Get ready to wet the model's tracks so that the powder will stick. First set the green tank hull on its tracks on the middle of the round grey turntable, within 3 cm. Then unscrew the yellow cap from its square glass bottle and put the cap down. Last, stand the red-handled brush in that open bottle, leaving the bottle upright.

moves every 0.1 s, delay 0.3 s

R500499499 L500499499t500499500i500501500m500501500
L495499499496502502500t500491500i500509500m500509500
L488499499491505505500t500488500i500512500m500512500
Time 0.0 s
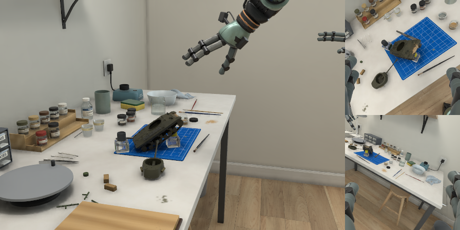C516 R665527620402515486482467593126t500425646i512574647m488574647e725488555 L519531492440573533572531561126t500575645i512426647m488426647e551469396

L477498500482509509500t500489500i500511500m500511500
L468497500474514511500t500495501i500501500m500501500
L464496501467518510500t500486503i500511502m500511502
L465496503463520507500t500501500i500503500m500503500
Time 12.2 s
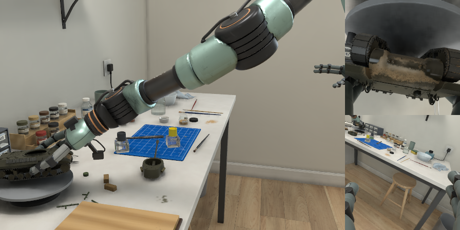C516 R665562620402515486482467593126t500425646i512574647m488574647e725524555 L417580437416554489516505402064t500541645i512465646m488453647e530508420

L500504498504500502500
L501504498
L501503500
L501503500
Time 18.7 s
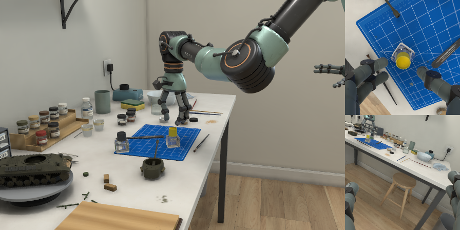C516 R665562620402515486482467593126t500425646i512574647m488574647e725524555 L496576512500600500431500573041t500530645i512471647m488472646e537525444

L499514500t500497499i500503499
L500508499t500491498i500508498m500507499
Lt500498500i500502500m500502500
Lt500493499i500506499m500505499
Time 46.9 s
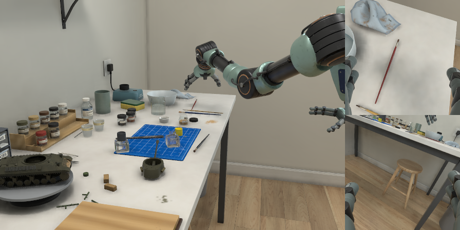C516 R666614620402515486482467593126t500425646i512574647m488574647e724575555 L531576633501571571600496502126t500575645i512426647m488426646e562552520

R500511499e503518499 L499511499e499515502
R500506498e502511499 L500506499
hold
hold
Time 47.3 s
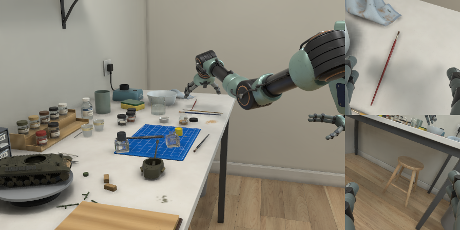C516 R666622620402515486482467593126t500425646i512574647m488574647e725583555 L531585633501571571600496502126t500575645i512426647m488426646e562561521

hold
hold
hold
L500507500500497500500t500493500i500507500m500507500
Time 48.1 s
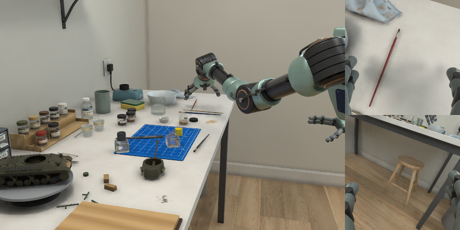C516 R666623620402515486482467593126t500425646i512574647m488574647e726584554 L531587633499571570600496505124t500571646i512430647m488430647e564562521

L513507495500501500500t500501500i500503500m500502500
L519502494500503500500t500501498i500502499
L523500494500504500500t500502499i500500499m500500499
L525500495500505500500t500483501i500512501m500513501
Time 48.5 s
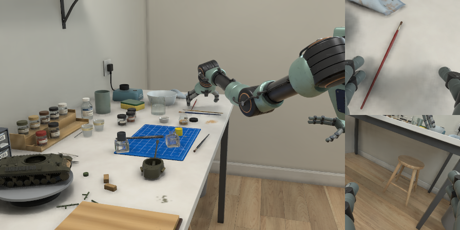C516 R666623620402515486482467593126t500425646i512574647m488574647e726584554 L533593633497571571600496507101t500559648i512440648m488440648e566566519

L526499497500506500500t500471500i500522501m500523501
L526499500500506500500t500504499i500497499m500496499
L526500502500506500500
L525500505500506500500t500518498m500483497
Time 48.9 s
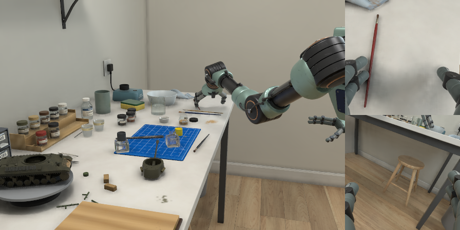C516 R666623620402515486482467593126t500425646i512574647m488574647e726584554 L544593632502571571600497500078t500547647i512451648m488451648e572570518

L525499508500506500500m500490498
L524499511500507500500m500494499
L521498513500507499500m500499500
L519499514500506499500i500499500m500503501
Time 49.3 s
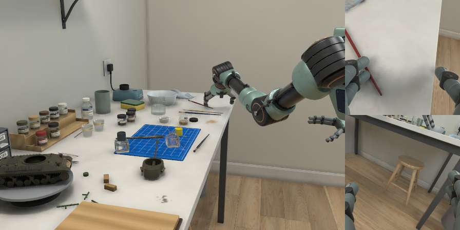C516 R666623620402515486482467593126t500425646i512574647m488574647e725584554 L555594634508571570600497491104t500560646i512441647m488438646e577570520

L515497514501505500500t500493500i500505500m500507501
L509490510501504500500t500495500m500513501
L501484505502503500500i500505500
L491486507506501500500i500505500m500505500
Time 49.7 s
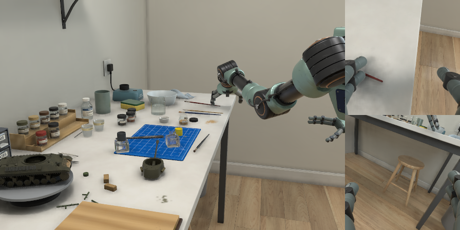C516 R666623620402515486482467593126t500425646i512574647m488574647e726584554 L563594639514571569599496484104t500561645i512441647m488437646e577563524

L482493511510499500500i500505500m500503500
L479498513510498500500t500498500
L483499511509499501500t500497500
L491498506506500501500t500499500
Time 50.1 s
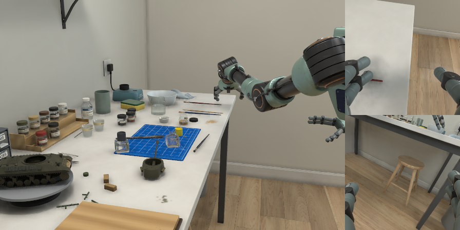C516 R666623620402515486482467593126t500425646i512574647m488574647e726584554 L562589643516567573598498480091t500556645i512447646m488448647e574560525

L496498501t500495500i500505500m500505500
Lt500497500i500501500m500501500
L500499498t500495500i500503500m500503500
L499500498t500500501i500498500m500498500
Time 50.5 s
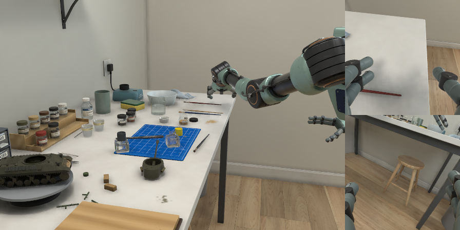C516 R666623620402515486482467593126t500425646i512574647m488574647e726584554 L556589648515559579598500481087t500554645i512450646m488450647e571558525

L493501494t500501500
L487502491501501501500
L485504490501501502500
L487505492
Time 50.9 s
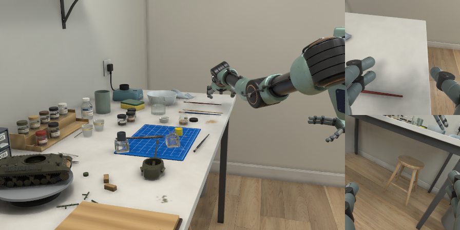C516 R666623620402515486482467593126t500425646i512574647m488574647e726584554 L556589648515559579598500481082t500550646i512452646m488452647e571558525

L492506494500501501500
L497506497
L499506498
L501505498
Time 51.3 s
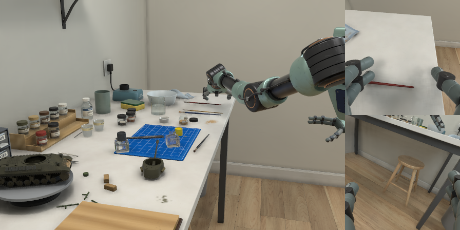C516 R666623620402515486482467593126t500425646i512574647m488574647e726584554 L550591645515559580598502480084t500551645i512451646m488450647e568561523

L506502495500502500500
L513500493500505500500
L517500491500507499500
L518500491500508499500
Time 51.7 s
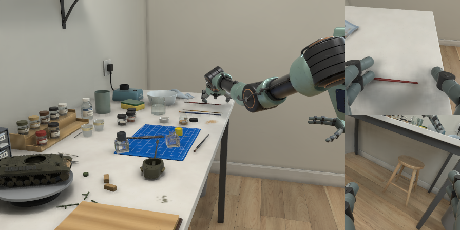C516 R666623620402515486482467593126t500425646i512574647m488574647e726584554 L550594644515559580598503480084t500551645i512450646m488450647e568562523

L518500491500508500500
L518499491500508500500
L518499491500507500500
L517499491500507499500m500501500
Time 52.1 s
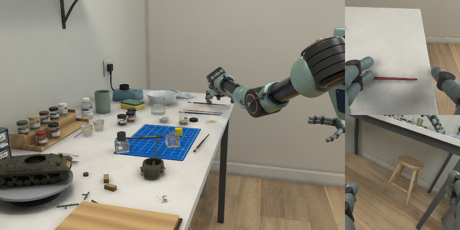C516 R666623620402515486482467593126t500425646i512574647m488574647e725584554 L557594641523559578595503470084t500551645i512450646m488449647e571566521

L518499491500508499500
L517499491500508500500
L517500491500508500500m500501500
L517500491500508499500
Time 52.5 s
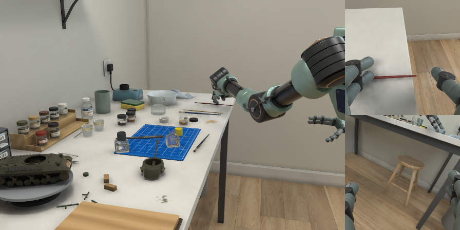C516 R666623620402515486482467593126t500425646i512574647m488574647e725584554 L565594637532559574591503459084t500551645i512450646m488449647e573569519

L517499492500507499500
L514498493500507500500t500496500i500505500m500505500
L509491495500505501500t500489494i500512491m500513492
L502484497501504503500t500488492i500512490m500512491
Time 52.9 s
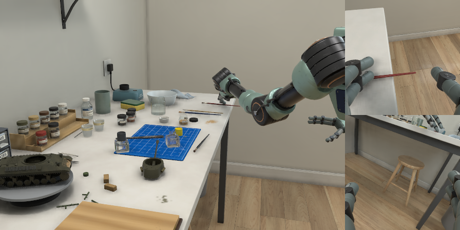C516 R666623620402515486482467593126t500425646i512574647m488574647e725584554 L571594634539559571587503450084t500551645i512450646m488449646e576571518

L499484500502508509500t500491492i500513486m500514486
L497491501503513515500t500491491i500511491m500511490
L497496501503515518500t500490491i500511494m500511493
L497499500503515519500i500510498m500510498
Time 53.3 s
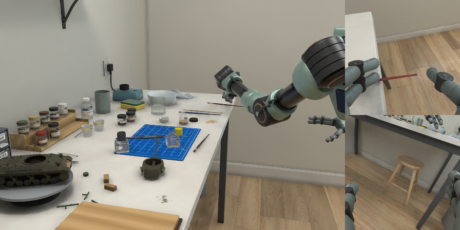C516 R666623620402515486482467593126t500425646i512574647m488574647e725584554 L575590633542560568582506444060t500540639i512463638m488462639e576569520

L498499500504515519500t500495497i500506500m500506500
L498499500504515518500t500497499i500505500m500505500
L498498500503515518500t500496500i500504500m500504500
L498499501503516519500t500496501
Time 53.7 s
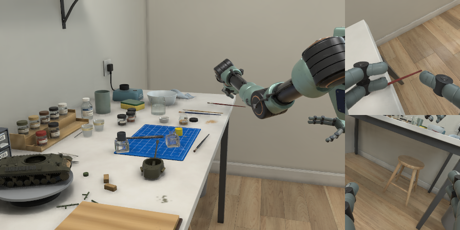C516 R666623620402515486482467593126t500425646i512574647m488574647e726584554 L573589634539568562561532427035t500529629i512477631m488477631e575564523

L498499501503516519500t500496501i500500499m500500499
L498499500503515518500t500494499i500502499m500502499
L497498500504515519500t500497500i500501500m500501500
L498500499504515519500t500498498i500503499m500503499
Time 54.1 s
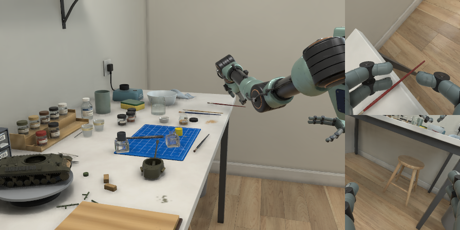C516 R666623620402515486482467593126t500425646i512574647m488574647e726584554 L573590635535574558536546419028t500525630i512480631m488480631e575559525

L498499500503515518500t500495497i500505498m500505498
L499500500503515518500t500499500i500499500m500499500
L499502500503513516500i500498501m500498501
L500507499503511513500t500502502
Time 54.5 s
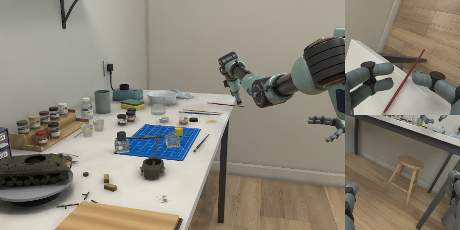C516 R666623620402515486482467593126t500425646i512574647m488574647e726584554 L572590635526579555504556418022t500521629i512482630m488482630e577557527

L501509498502506508500
L502510498
L502506498500500501500
hold
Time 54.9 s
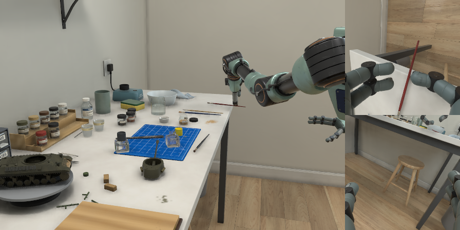C516 R666623620402515486482467593126t500425646i512574647m488574647e726584554 L571592635519582555478558422022t500520629i512481630m488481630e579558527

hold
hold
L500503498500504501500t500499500
L501507498500507502500
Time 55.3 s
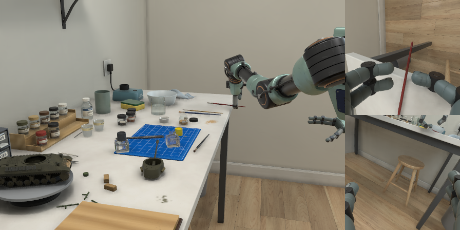C516 R666623620402515486482467593126t500425646i512574647m488574647e726584554 L572595635518582555476557422022t500521630i512481630m488481630e580559526

L501509500500506502500
L501508501500504501500
L502507502
L501505502
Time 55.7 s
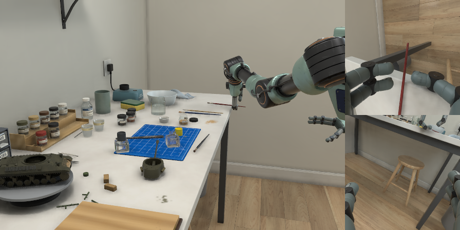C516 R666623620402515486482467593126t500425646i512574647m488574647e726584554 L572597635520582553470557423022t500520630i512481630m488481630e579557527

L501503501
hold
hold
Lt500496500i500504500m500504500
